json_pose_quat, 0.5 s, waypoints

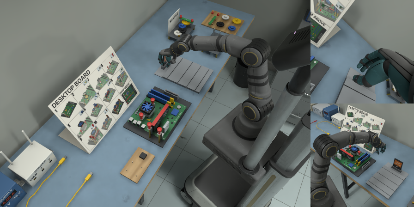R 546 84 150, -1 0 -100, 99 11 -1, 18, tips 13 24 104, 20 55 105, 5 55 105. Base. Camera -177 807 1157, 45 -41 -79, -67 -74 0
{"arm": {"position": [0.546, 0.084, 0.150], "rotation": [0.003, -0.669, -0.743, 0.003], "gripper": 0.018, "thumb": [0.013, 0.024, 0.104], "index": [0.020, 0.055, 0.105], "middle": [0.005, 0.055, 0.105]}, "base": [0.000, 0.000, 0.000]}

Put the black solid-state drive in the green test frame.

{"arm": {"position": [0.643, -0.021, 0.142], "rotation": [0.000, -0.595, -0.804, -0.001], "middle": [0.005, 0.056, 0.105]}}
